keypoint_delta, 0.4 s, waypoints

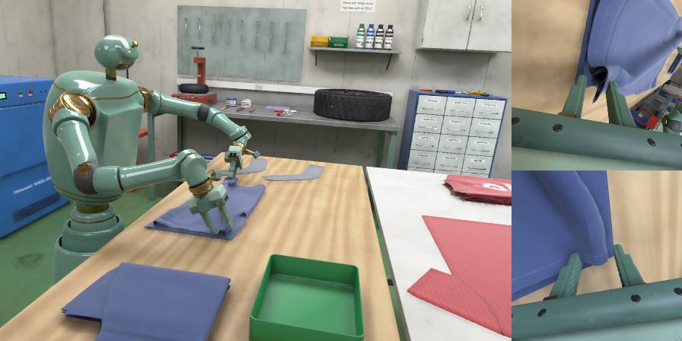R -77 495 1084, 44 90 1, 88 -43 -22, 45. L -75 486 1551, -13 70 -70, -13 -71 -69, 28. Base. Camera 525, 1 28 96, 100 -5 0

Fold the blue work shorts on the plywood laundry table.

R504492497493502501501500499 L502487507498498497501512514 B500500500
